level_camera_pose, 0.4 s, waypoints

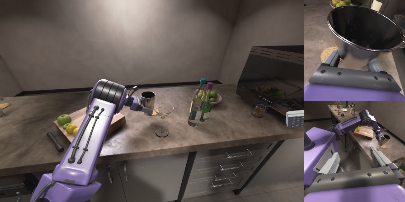R 192 127 85, -78 46 41, 30 -31 90, 94. L -18 445 647, 86 48 19, 22 0 -98, 74. Camera 552, 0 52 85, 100 0 0
R548532271422546541530469590094 L495611412586548519522500402074

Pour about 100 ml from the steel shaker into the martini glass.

L506609415584547526529500404064
